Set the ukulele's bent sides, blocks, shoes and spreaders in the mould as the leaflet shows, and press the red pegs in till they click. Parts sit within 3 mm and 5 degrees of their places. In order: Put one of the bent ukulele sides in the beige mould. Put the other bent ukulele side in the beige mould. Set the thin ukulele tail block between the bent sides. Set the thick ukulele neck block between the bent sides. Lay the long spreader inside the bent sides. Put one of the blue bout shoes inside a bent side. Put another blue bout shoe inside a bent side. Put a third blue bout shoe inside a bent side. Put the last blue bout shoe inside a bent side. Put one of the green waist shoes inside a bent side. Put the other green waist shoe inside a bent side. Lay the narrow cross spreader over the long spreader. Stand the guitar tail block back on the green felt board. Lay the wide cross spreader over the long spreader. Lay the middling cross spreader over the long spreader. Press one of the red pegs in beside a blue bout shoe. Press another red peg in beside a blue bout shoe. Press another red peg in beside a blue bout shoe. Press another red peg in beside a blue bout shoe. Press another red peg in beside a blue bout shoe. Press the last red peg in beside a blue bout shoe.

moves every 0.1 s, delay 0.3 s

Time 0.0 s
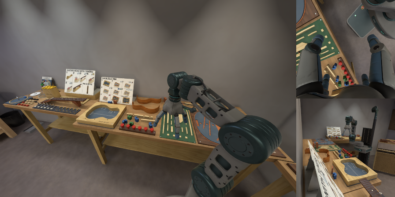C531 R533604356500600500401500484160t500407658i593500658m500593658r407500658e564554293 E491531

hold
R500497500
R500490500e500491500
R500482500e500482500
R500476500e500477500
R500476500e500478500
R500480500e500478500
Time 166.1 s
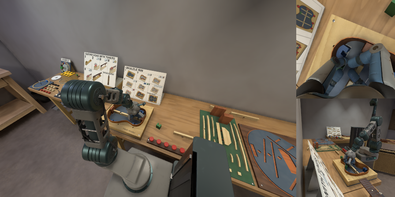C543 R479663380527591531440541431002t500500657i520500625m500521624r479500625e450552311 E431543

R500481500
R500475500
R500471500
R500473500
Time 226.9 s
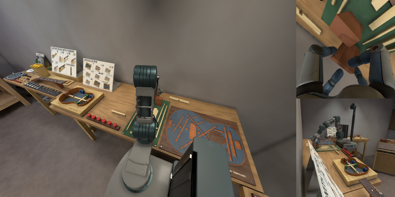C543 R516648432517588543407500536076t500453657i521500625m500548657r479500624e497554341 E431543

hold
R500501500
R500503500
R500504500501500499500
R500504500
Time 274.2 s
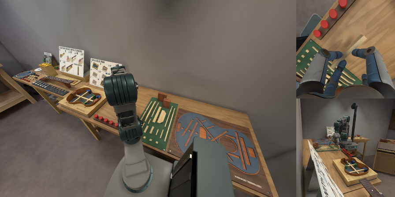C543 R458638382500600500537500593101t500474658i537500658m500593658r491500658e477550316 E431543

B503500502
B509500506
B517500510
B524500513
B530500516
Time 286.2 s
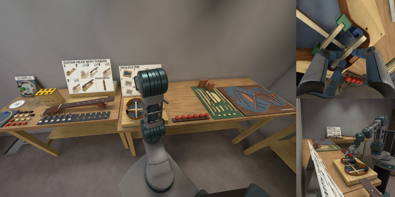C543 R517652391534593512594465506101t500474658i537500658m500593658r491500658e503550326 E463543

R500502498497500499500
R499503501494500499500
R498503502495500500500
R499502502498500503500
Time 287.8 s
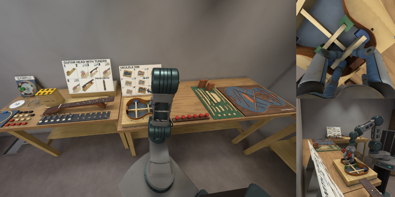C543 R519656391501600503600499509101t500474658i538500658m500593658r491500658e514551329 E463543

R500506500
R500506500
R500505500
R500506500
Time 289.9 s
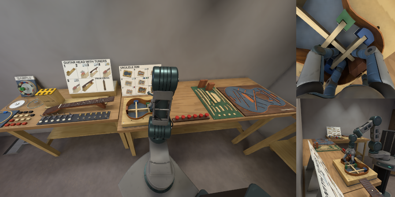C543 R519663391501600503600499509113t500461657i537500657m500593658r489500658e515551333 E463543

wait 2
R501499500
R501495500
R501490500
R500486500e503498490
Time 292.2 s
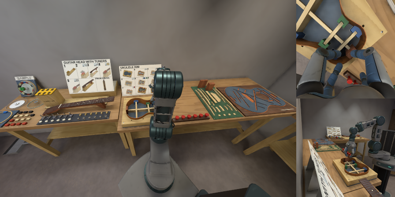C543 R524644390501600504600499507094t500469657i532500657m500582658r472500658e517550322 E463543

R564502488500517500500m500488500
R564502488499517500500m500488500
R563502488499517500500m500488500
R564502489499518500500m500488500
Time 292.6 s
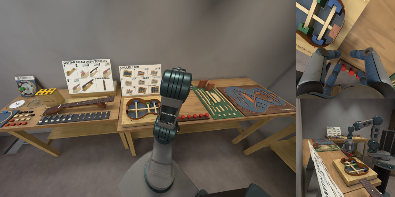C543 R549644386501600502599499489080t500469657i531500657m500569657r469500657e524550322 E463543

R564501489500518500500m500488500
R564502488500517500500m500488500
R563502488500516500500m500488500
R562502489500514500500m500488500e542510506
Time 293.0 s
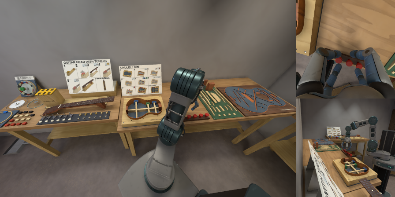C543 R576645381500600501593500464066t500469657i531500657m500554658r469500657e536551326 E463543

R560503489500513500500m500488500e542511504
R551505490500510499500t500502499i496500499m500498499r504500499
R536508493500506499500t500506498i490500497m500495498r510500497
R520508497500503499500t500500501i501500500m500496500r499500500
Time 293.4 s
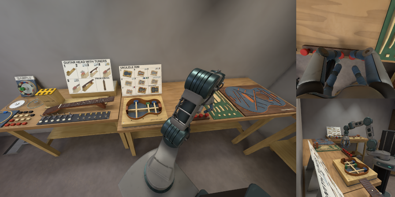C543 R603645376499600500582501443052t500469657i531500657m500540658r469500657e553554330 E463543

R508504499t500498501
hold
Ri502500501r498500501
hold
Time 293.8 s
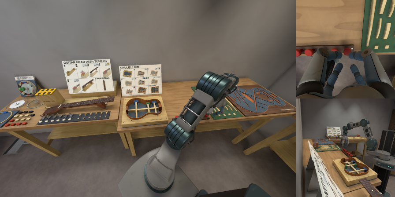C543 R619649372499600500576500435041t500473656i525500656m500533657r475500656e565559332 E463543

R500501501
R500507504
R500513507
R500519507
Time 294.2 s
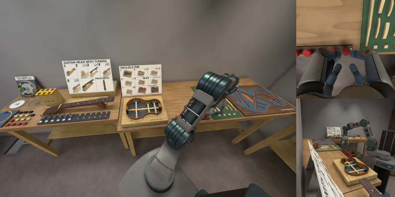C543 R619649372500600500576500435042t500470657i530500658m500531657r470500657e565559332 E463543

R500522504
R499519501
R499514500
R500507500
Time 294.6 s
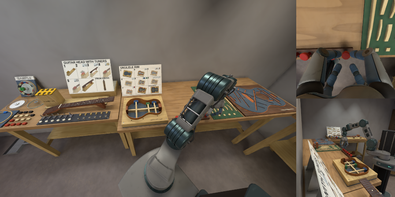C543 R619654375500600500576500435042t500470657i530500658m500531657r470500658e567561334 E463543

hold
hold
hold
Rt500506500i495500500m500494500r505500500
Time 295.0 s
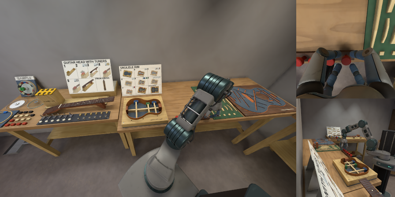C543 R619660375500600500576500435042t500470657i530500658m500531657r470500658e568562336 E463543

Rt500510500m500489500
Rt500505500i494500500m500495500r505500500
Rt500504500i494500500m500495500r505500500
Rt500500499i495500500m500500499r505500500
Rt500509496i488500494m500486494r513500494
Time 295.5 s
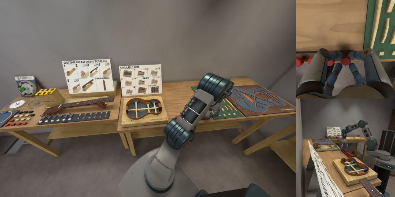C543 R619660375500600500576500435032t500475657i527500658m500526658r473500658e568562336 E463543

Rt500517491i476500486m500474485r524500486
Rt500520489i471500482m500469482r528500482
Rt500517492i476500486m500473485r524500486
Rt500513494i480500489m500477488r520500489
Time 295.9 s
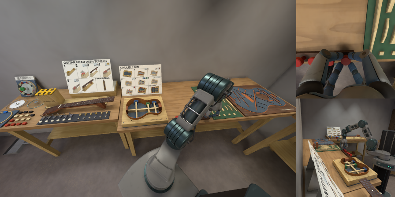C543 R619660375500600500576500435026t500478657i522500658m500523657r477500658e568562336 E463543

Rt500514493i479500488m500476487
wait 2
R500489500
R499476500i478500488r521500488
R494462501500499500500
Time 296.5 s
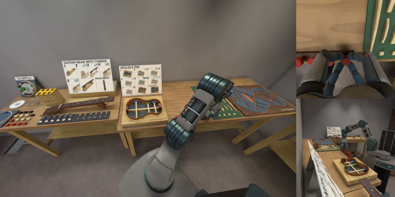C543 R619660375500600500576500435024t500479656i521500657m500522657r479500656e568562336 E463543

R487456505499498499500t500516493i477500487m500474486r523500487
R471462512499495499500t500518491i473500484m500471483r526500485
R454474519498492499500t500520489i470500481m500468480r529500482
R445487522498490498500t500521489i469500480m500467479r530500481
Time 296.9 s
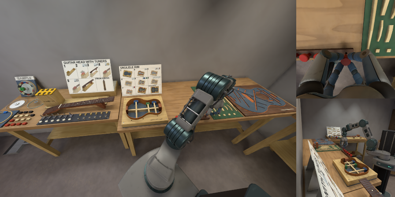C543 R618651375500600500576500435024t500479656i521500657m500522657r479500656e565560334 E463543

R443495523498489497500t500520489i470500481m500467480e465492502
R442500523498489497500t500518491i473500484m500470483r527500484e468494503
R442500523497489497500t500514494i479500489m500476488r520500489
R441500524498488497500
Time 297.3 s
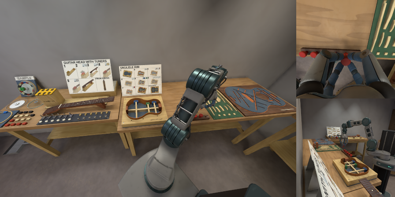C543 R602639382503600499582497443023t500480656i521500656m500522657r479500656e551555333 E463543

R441500524498487497500
R442500522498487497500t500514493i480500488m500477487
R443500523498487497500t500513494i480500489m500477488r519500490
R442500523499487497500
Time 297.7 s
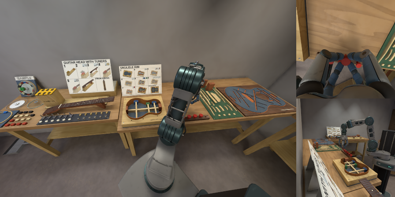C543 R578639392508600497590491458024t500479657i521500657m500522657r479500656e537553335 E463543

R442500523499487496500
R442500523499487496500i481500490m500478489r518500491
R442500523499488497500
R442500523500489497500t500512494
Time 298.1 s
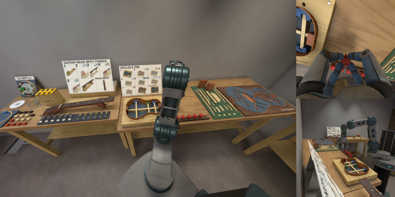C543 R554639401513599496596486476024t500479657i521500657m500522657r479500656e525553338 E463543

R443501522500490497500
R447505520500491497500
R455509518501493498500
R472513511501496499500
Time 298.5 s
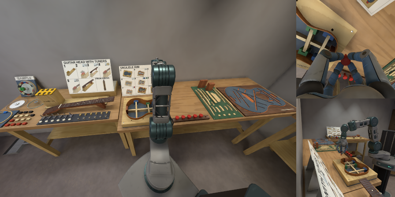C543 R530639411519598498598481493024t500479657i521500657m500522657r478500657e513555345 E463543

R488515505t500514493i479500489m500476487r520500489
R498511501
Rt500513494i481500490m500477488r519500490
hold
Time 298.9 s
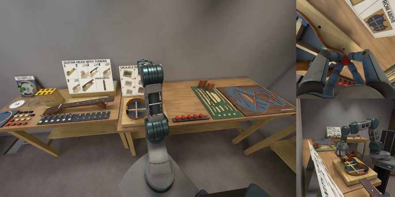C543 R512642418522597501597478503024t500479656i521500657m500522657r478500657e503558351 E463543

hold
R501500500
hold
hold
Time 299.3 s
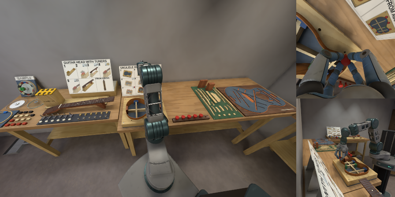C543 R511645419522597501597478503024t500479656i521500657m500522657r478500657e502559352 E463543

R500502500
R500505500
R500506500
R500506500
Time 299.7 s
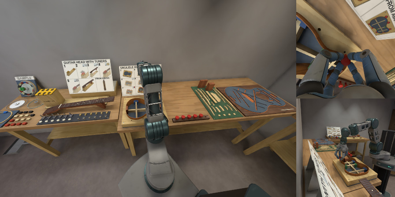C543 R511645419522598501597478503024t500479656i521500657m500522657r478500657e502559352 E463543

R501506500e503502502
R501506500e503502502
R500505500e502501502
R497502500
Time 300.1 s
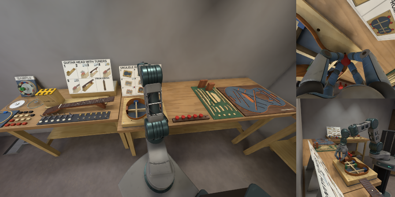C543 R511648419522598501597478503024t500479656i521500657m500522657r478500657e502559352 E463543

R496502500500500502500t500515493i478500488m501474486r522500488
R499502500500500507500t500517491i475500485m501471483r525500485
R504501500499500511500t500516492i476500486m501472484r524500486
R506500500499499513500t500514493i479500489m501476487r520500489
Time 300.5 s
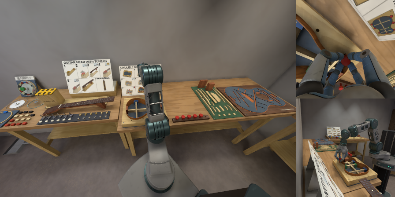C543 R511649419522598501597478503024t500479656i521500656m500522657r478500657e503559353 E463543

R506501500500500512500t500516492i476500486m501473484r523500487
R507502500500500511500t500514493i479500488m501475486r520500489
R505504500t500516492i476500486m501472484r523500487
R503506500t500518490i473500484m501470482r527500484
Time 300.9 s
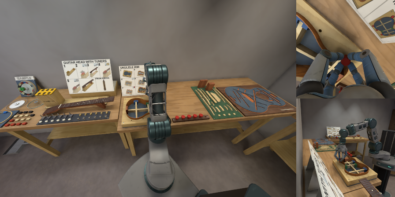C543 R512650419508600500600492503024t500479656i521500656m500522657r479500656e509558352 E463543

R501507500500500501500t500520490i471500483m501468480r528500483
R501508500m501468480
R501508500t500520489i471500482m501467479r529500482
R500509500
